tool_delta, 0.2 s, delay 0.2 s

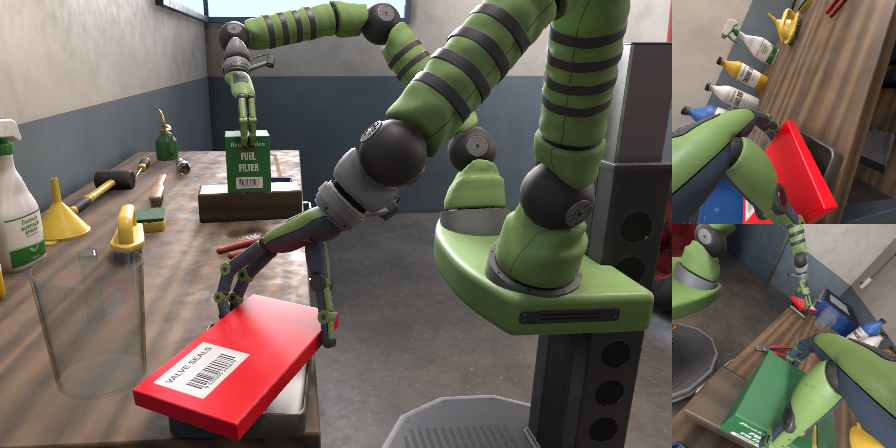R -207 187 1305, 0 100 0, 20 0 -98, 95, tips 14 -11 145, 23 99 144, 6 99 144. L -70 317 618, -20 91 -37, 89 2 -45, 118, tips 15 28 141, 23 -114 141, 6 -114 141. Camera 374, 0 29 96, 100 0 0

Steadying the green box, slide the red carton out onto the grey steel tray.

R501500502500500500485t502525503i499481500m500489499 L508500515500500500494t501480506i499517503m500509501
